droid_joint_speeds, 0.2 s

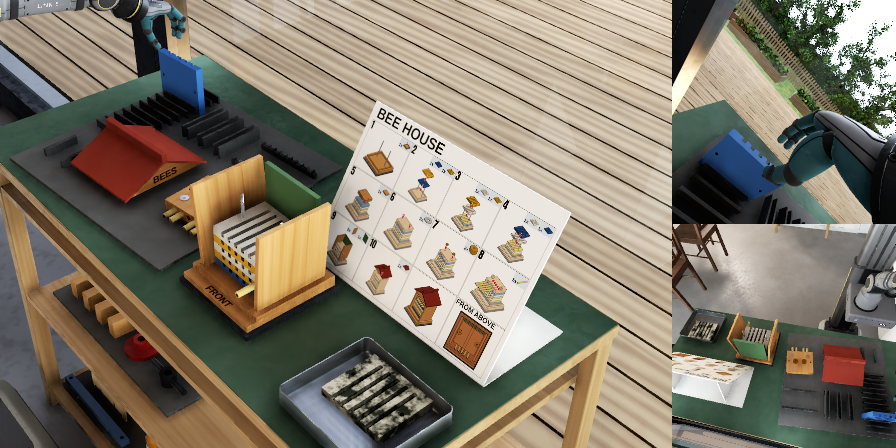R joints -10 38 -16 61 25 34 -19, 701 33 176, 23 3 -97, 97 10 23, 36, tips 13 15 105, 17 63 105, 4 64 105. Torso joints 450. Base. Camera -221 -1660 1131, 50 62 -60, 78 -63 1

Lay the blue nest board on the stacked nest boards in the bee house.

[0.00, 0.04, 0.00, -0.06, -0.01, 0.02, 0.02, 0.56, 0.000, 0.000, 0.000, 0.000, 0.000, 0.000, 0.000, 0.000, 0.000, 0.000, 0.000, 0.000, 0.00]
